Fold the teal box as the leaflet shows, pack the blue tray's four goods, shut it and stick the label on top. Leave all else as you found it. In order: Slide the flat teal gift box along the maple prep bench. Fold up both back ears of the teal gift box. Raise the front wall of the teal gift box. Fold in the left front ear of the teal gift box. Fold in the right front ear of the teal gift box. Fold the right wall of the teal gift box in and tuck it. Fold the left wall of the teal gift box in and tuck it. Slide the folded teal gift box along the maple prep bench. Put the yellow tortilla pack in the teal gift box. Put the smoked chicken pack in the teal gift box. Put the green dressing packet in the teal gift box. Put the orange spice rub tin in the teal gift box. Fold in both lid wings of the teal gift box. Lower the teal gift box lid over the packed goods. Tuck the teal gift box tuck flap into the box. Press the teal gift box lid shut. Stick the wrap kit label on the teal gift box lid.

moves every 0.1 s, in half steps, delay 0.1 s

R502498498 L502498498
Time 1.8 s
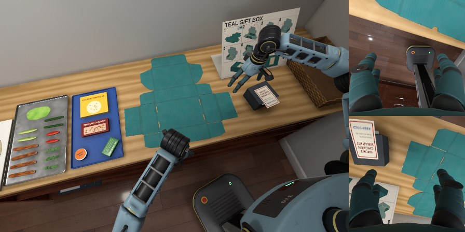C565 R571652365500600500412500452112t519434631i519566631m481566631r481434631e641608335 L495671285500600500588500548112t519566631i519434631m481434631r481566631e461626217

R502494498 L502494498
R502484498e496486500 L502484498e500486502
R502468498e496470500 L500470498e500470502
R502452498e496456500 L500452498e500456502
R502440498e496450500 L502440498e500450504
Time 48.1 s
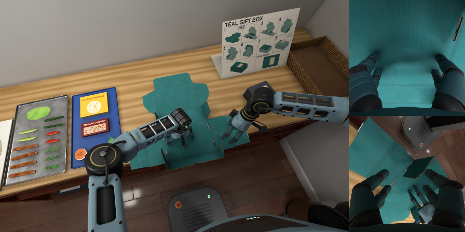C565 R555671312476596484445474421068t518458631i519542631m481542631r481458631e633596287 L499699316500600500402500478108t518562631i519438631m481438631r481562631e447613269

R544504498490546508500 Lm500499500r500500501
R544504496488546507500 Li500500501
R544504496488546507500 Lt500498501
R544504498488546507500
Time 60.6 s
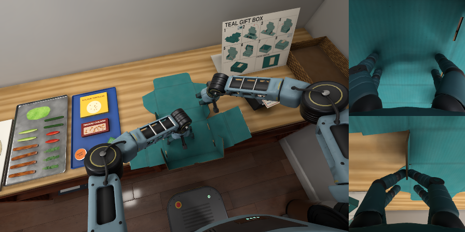C565 R533682360494596527403500478000t519494630i519508630m481522631r481479631e591595305 L499699316500600501402500478107t519562631i519438631m481438631r481561631e447613269

R503484478
R505482470
R506480464498500498500
R506480456496500498500
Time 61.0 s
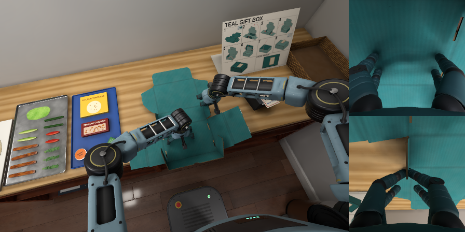C565 R534679355494596527403500478000t519494630i519508631m481522631r481479631e595592305 L499699316500600501402500478107t519562631i519438631m481438631r481561631e447613269

R508482450
R507486444494500498500
R509492442
R509498440494500498500e522482495
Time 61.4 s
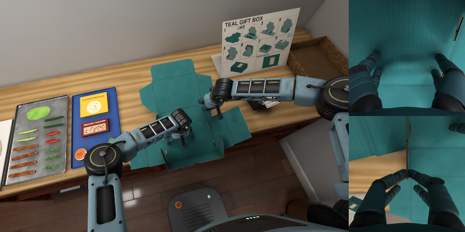C565 R535677347494597525403500478000t519494630i519508631m481522631r481479631e599589304 L499699316500600501402500478107t519562631i519438631m481438631r481561631e447613269

R509504440
R507512440494500498500
R507518444e516512497
R508522448e518524497
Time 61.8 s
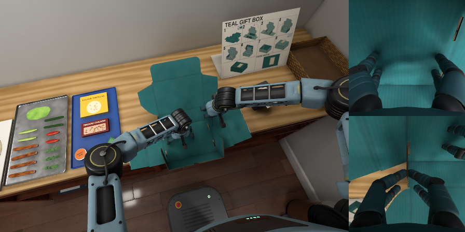C565 R537679336495597523403500478000t519494630i519508631m481522631r481479631e602588303 L499699316500600501402500478107t519562631i519438631m481438631r481561631e447613269

R508524456496500500500e520524495
R506524462496500500500e514522499
R505524470e508522498 L496518498
R503522476496500498500e508524498 L496512498
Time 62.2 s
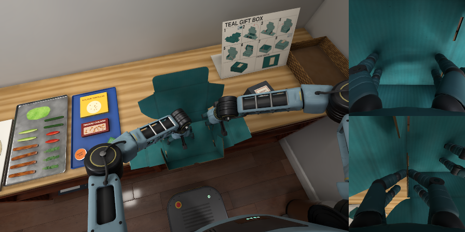C565 R538682331495597522402500478000t519494630i519508631m481522631r481479631e605591303 L499699316500600501402500478107t519562631i519438631m481438631r481561631e447613269

R503520480e506524498 L498502496
R503516484e504524498 L500486490
R501514488e506512498 L501472484m500501500
Re498508500 L501472484
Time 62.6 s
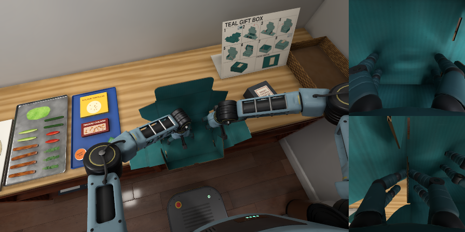C565 R538685328495598520402500478000t519495630i519508630m481522631r481479631e607595302 L499698315500600500402500478106t519561631i519438631m481439632r481561632e446612269

L499480488t500501500i500499500m500499499r500501499
hold
Lm500499500
Lr500501500
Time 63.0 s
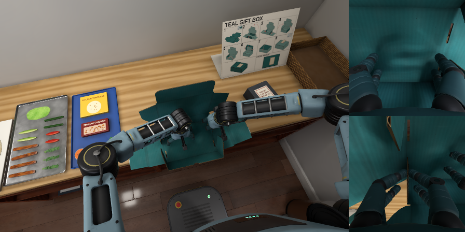C565 R538685328495598520402500478000t519495630i519508630m481522631r481479631e607595302 L499695314500600500402500478108t519562631i519437631m481438631r481562631e445611269

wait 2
L500490496t500495500i500506500m500505500r500495500
L500482494502500500500
L498472492t500495500i500506500
L498468492504500502500t500495500i500505500m500504500r500495500
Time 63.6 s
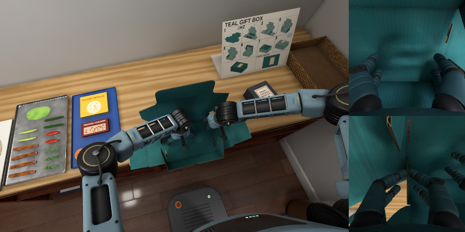C565 R538685328495598520402500478000t519495630i519508630m481522631r481479631e607595302 L499693314500600501402500478098t519557631i519443631m481442631r481557631e443610269

L498462492t500495500i500506500m500504500r500495500
L498458490504500502500t500495500m500504500r500495500
L495450488t500495500i500506500m500504500r500495500
L495448486504500500500t500495500i500506500m500504500r500495500
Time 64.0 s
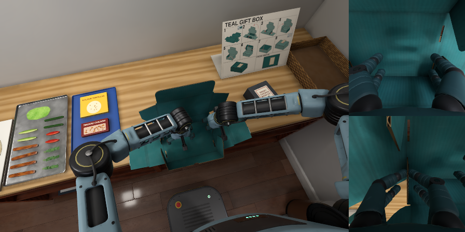C565 R538685328495598520402500478000t519495630i519508630m481522631r481479631e607595302 L499687313499600503402500478088t519552631i519448631m481446631r481553631e440606268

L493442486504500502500t500495500i500506500m500504500r500495500
L491440482504500502500t500495500i500506500m500504500r500495500
L483442475504500502500t500495500i500506500m500504500r500495500
L474450467504500502500t500495500i500506500m500505500r500495500
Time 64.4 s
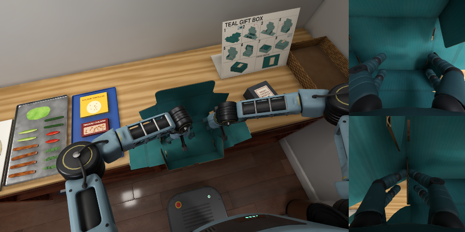C565 R538685328495598520402500478000t519495630i519508630m481522631r481479631e607595302 L497677311498600505402500478076t519546631i519454631m481450631r481548631e436601266

L464462462504500500500t500495500i500506500r500495500e455472472
L458476458504500500500t500495500i500505500m500505500r500495500
L454486458t500495500i500505500m500505500r500495500
L456494458502500502500t500495500i500505500r500495500
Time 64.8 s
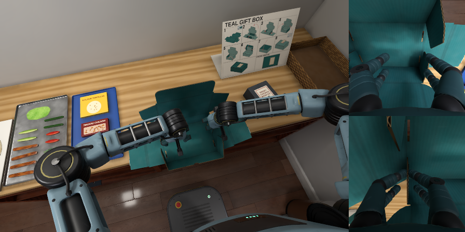C565 R538685328495598520402500478000t519495630i519508630m481522631r481479631e607595302 L490671304499600509402501478062t519539631i519461631m481456631r481542631e427597261

L460494462t500495500i500505500m500505500r500495500
L464496464t500495500i500505500m500505500r500495500
L467496470t500495500i500505500m500505500r500495500
L471498471500500500500t500495500i500505500m500505500r500495500
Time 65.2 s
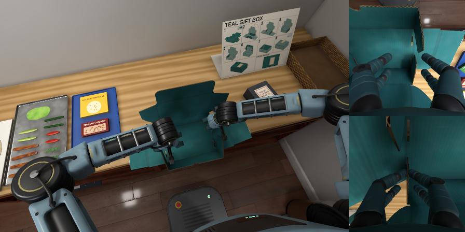C565 R538685328495598520402500478000t519495630i519508630m481522631r481479631e607595302 L485670298498600510402500478053t519534631i519465631m481460631r481537631e421596255

L475498475t500495500i500505500m500505500r500495500
L479498479t500495500i500505500m500505500r500495500
L483498483502500502500t500495500i500505500m500505500r500495500
L487498487t500495500i500505500m500505500r500495500
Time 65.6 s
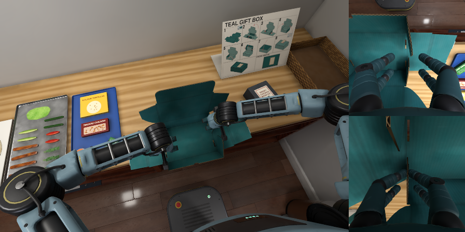C565 R538685328495598520402500478000t519495630i519508630m481522631r481479631e607595302 L480670294498600510402500478042t519529631i519471631m481465631r481532631e418596250

L494500490t500495500i500505500m500505500r500495500
Lt500495500i500505500m500505500r500495500
Lt500495500i500505500m500505500r500495500
Lt500495500i500505500m500505500r500495500
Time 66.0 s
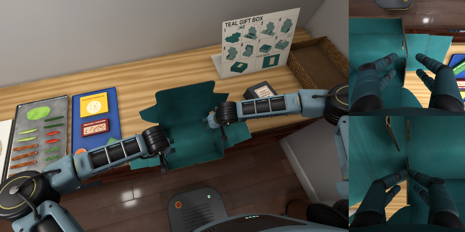C565 R538685328495598520402500478000t519495630i519508630m481522631r481479631e607595302 L479670293498599511402500478030t519523631i519476631m481471631r481527631e417596249

Lt500495500i500505500m500505500r500495500
Lt500495500i500505500m500506500r500495500
Lt500495500i500505500m500506500r500495500
Lt500495500i500505500m500506500r500495500
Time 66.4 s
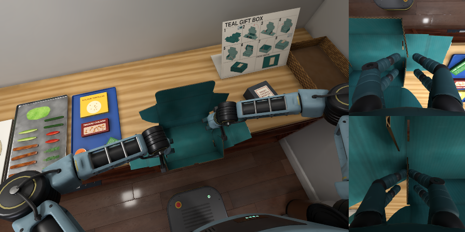C565 R538685328495598520402500478000t519495630i519508630m481522631r481479631e606595302 L479670293497599511402500478017t519516631i519482631m481477631r481520631e417596249

Lt500495500i500505500m500506500r500495500
Lt500495500i500505500m500506500r500495500
Lt500495500i500505500m500506500r500495500
Lt500495500i500505500m500506500r500495500
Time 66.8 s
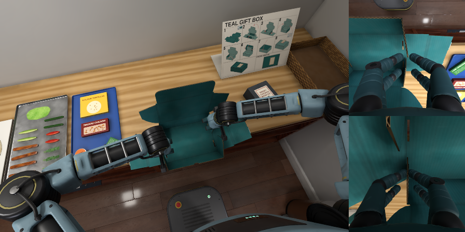C565 R538685328495598520402500478000t519495630i519508630m481522631r481479631e606595302 L479670293497599511402500478006t519510631i519488631m481484631r481515631e417596249

Lt500495500i500505500m500506500r500495500
Lt500496500i500505500m500506500r500495500
Lt500497500i500505500m500506500r500495500
L500502498m500506500r500495500
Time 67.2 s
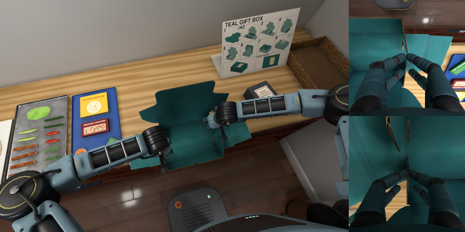C565 R538685328495598520402500478000t519495630i519508630m481522631r481479631e606595302 L479670293497599511402500478000t519506632i519492631m481490631r481510631e417596249

L500504498i500504500m500506500r500495500
L500508498t500495498i500506497m500505498r500496498
L500510498i500507497r500495498
L500512498t500496498i500506497r500496498
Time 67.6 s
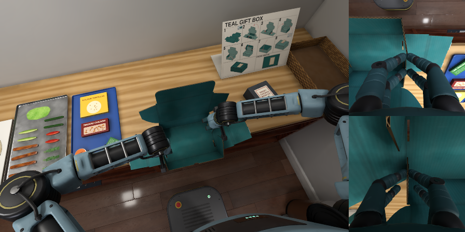C565 R538685328495598520402500478000t519495630i519508630m481522631r481479631e606595302 L479671293497599510402500478000t519505632i519493632m481494631r481507631e417596249

L500512498t500496498i500507497m500504498r500495498
L500512498
L502512498
L502510498i500506497
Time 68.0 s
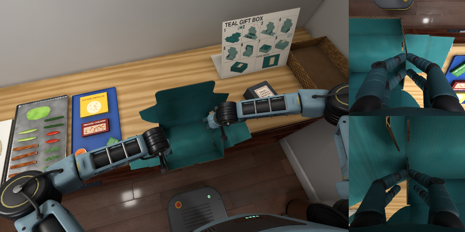C565 R538685328495598520402500478000t519495630i519508630m481522631r481479631e606595302 L479673293497599511402500478000t519505631i519493632m481494631r481506631e417597249

L500510500
L500510500
L498512502t500497498
L498512508r500496498
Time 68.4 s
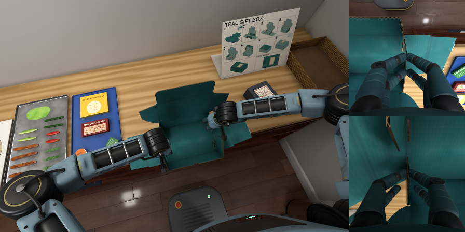C565 R538685328495598520402500478000t519495630i519508630m481522631r481479631e606595302 L479675293497599511402500478000t519504631i519494631m481494631r481506631e417598250

L499512514t500494497i500508496m500508496r500492496
L499512520t500494498e511500514
L499514526i500508497
L499516530t500494498r500493497
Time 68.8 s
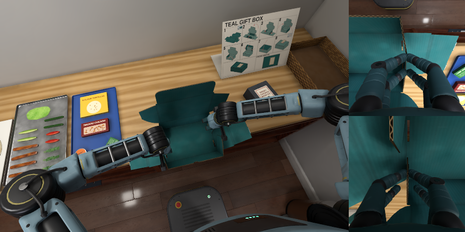C565 R538685328495598520402500478000t519495630i519508630m481522631r481479631e606595302 L478676297497599510402500478000t518504630i519494630m481494631r481506631e419598251

L499520532
L499522530
L499524528500500500500
L497524526496500498500
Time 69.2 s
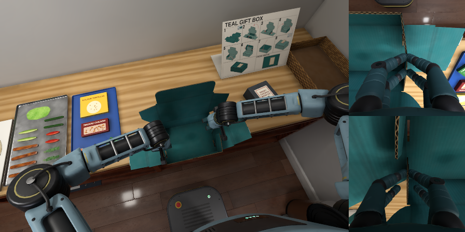C565 R538686328495598520402500478000t519495630i519508630m481522631r481479631e606595302 L478679302497599510402500478000t518503630i519494631m481494631r481506631e421600254

L497524524492500498500t501494498
L497524518490500496500i500509496
L499522512492500498500
L498518506494500498500
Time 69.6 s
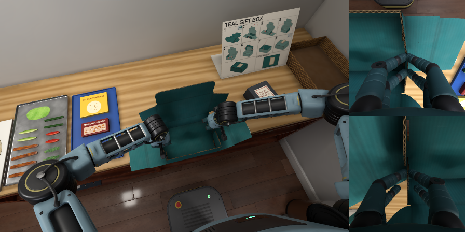C565 R538685328495598520402500478000t519495630i519508630m481522631r481479631e606595302 L477682306499600505402500478000t518503631i519494631m481496630r481505630e423601256

hold
hold
hold
R498492502t499500500i500497499
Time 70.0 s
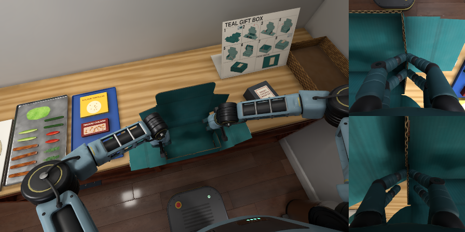C565 R538686327495598521402500478000t519495630i519508630m481522631r481479631e606595302 L477682306499600504402500478000t518503631i519494631m481496629r481505629e424602257

R500480500t499500500i500499500
R500460498t500499500i500501500m500501500r500499500
R506446498498500502500t501498500i500503500m500504500r500496500
R522436497494498506500t501496499i500505499m500506500r500494500
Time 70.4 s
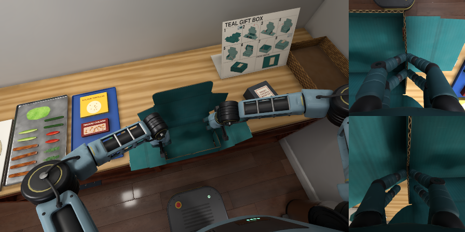C565 R539679327495598520403499478002t519492630i519511631m481524631r481477631e608593302 L477682306499600504402500478000t518503631i519494631m481496629r481505629e424602257

R546434496490498510500t500478500i500519500m500516500r500484500
R580444498485498517500t500467501i500530500m500526500r500474500
R606458499479496523500m500520500r500480500
R622472502475496529500t500483500m500509499r500490499
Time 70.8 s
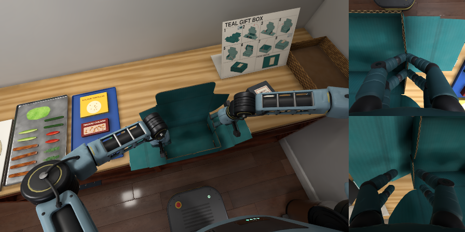C565 R550670326486598513403490477053t519464631i519534631m481544632r481457632e624589295 L477682306499600504402500478000t519503631i519493631m481496629r481505629e424602257

R628480504473494531500m500499499r500501499 Li500510496
R627492508476496535500
R623508512476496537500i500502500m500497500
R615528517478498539500
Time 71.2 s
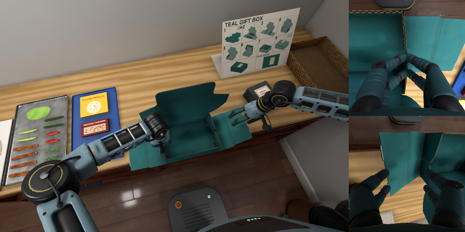C565 R571668326467594499408467477066t519459631i519541631m481543631r481457631e642592278 L478682306499600504402500478000t519503631i519493631m481496629r481505629e424602257

R605544521482498539500
R591556522484498537500
R573564521488498533500
R541568514
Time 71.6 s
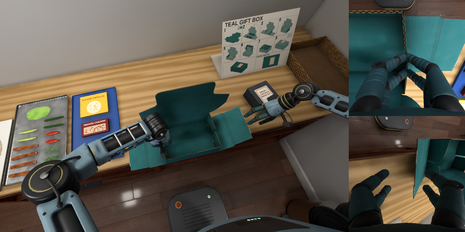C565 R587676329447584488419445481067t519458631i519542631m481542631r481458631e645596274 L478682306499600504402500478000t519503631i519494631m481496629r481505629e424602257

R510570506496500510500e479520527
R490560500
R486546499
R490528498
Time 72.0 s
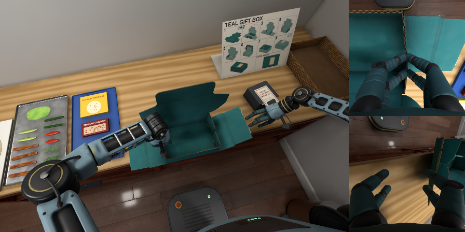C565 R588686330442581487421441482067t519458631i519542631m481542631r481458631e641599278 L478682306499600504402500478000t519503631i519494631m481496629r481505629e424601257

hold
R496504502
hold
hold
hold
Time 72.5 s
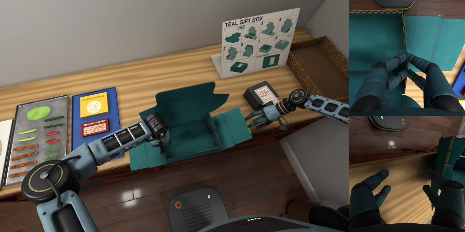C565 R588688330443581487421441482067t519458631i519542631m481542631r481458631e641600279 L478682306499600504402500478000t519503631i519493631m481496629r481505629e424601257

hold
hold
R496500502
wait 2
R478484499
R458468496
R440454493
R434450491
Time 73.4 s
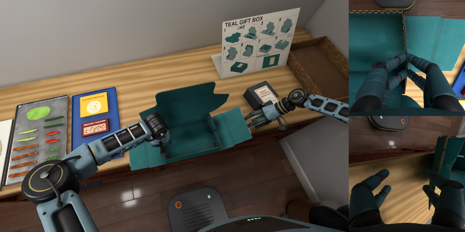C565 R584685329443581487421441482067t519458631i519542631m481542631r481458631e641599278 L478682306499600504402500478000t519503631i519493631m481496629r481505629e424601257

R423444488
R413442484
R405444480
R403452481
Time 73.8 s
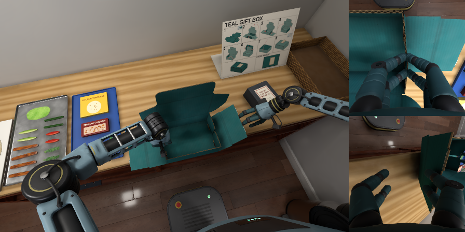C565 R571676327443581487421442482067t519458631i519542631m481542631r481458631e641596279 L478682306499600504402500478000t519503631i519493631m481496629r481505629e424601257

R403462481
R407474482e472488533
R413486484
R419496484
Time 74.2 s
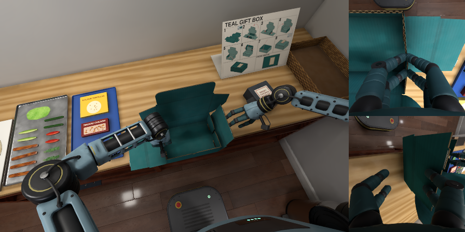C565 R554669323443581487421442482067t519458631i519542631m481541631r481458631e637594284 L478682306499600504402500478000t519503631i519493632m481496629r481505629e424601257

R429502485502500490500m500501500
R439504487503500480500
R445508491507500470500
R447514490508500466500
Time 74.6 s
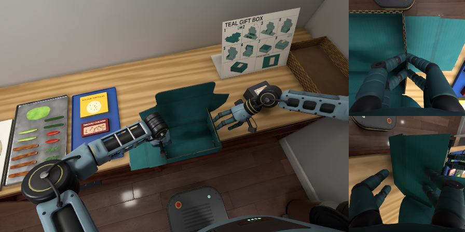C565 R544669321449585488417447481067t519458631i519541631m481541631r481458631e630592291 L478682306499600504402500478000t519503631i519493631m481496629r481505629e424601257

R449522490508500462500m500503499e418468552
R456530492508500462500e408466550
R462536494508500460500i500502500e408472544 Lt500495498
R470540495510500459500m500503500 Lm500505499
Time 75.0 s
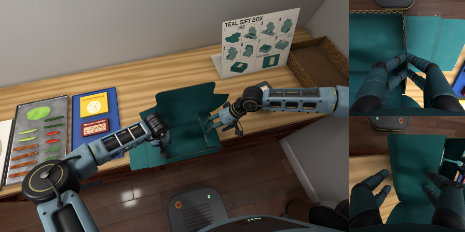C565 R537673319468594492408467479067t519458631i519541631m481542631r481458631e615586299 L478682306499600504402500478000t519503631i519493632m481496629r481505629e424602257

R478544497510500459500m500501500
R484542499510500463500m500499500
R490530500507500474500
hold
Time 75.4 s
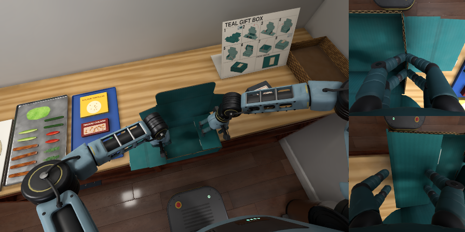C565 R534680318489599498403489478067t519458631i519542631m481543630r481458631e601585304 L477682306499600504402500478000t518502630i519493632m481496629r481505629e424602257

R498508502i500502501m500499501
hold
hold
hold
